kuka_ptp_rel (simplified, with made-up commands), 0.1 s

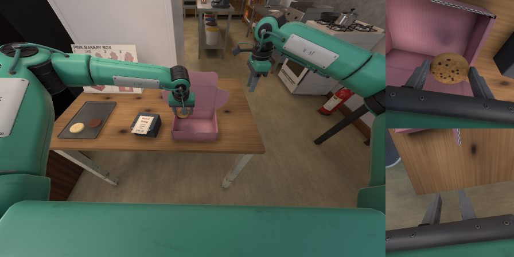R joints 96 41 -83 90 -87 104 -40, 634 -244 249, -1 -6 -100, 100 -1 -1, 30. L joints 101 25 -106 103 -96 74 -99, 593 57 126, 22 0 -97, -2 100 0, 69. Torso joints 592. Base. Camera 132 1 576, 62 1 -78, 2 -100 0

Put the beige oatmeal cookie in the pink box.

R: PTP_REL {A1 0.02, A2 -0.04, A3 0.00, A4 0.02, A5 0.00, A6 0.02, A7 0.06}
L: PTP_REL {A1 -0.48, A2 -2.15, A3 0.32, A4 -1.53, A5 0.06, A6 0.09, A7 0.39}
L: GRIP(66.8)
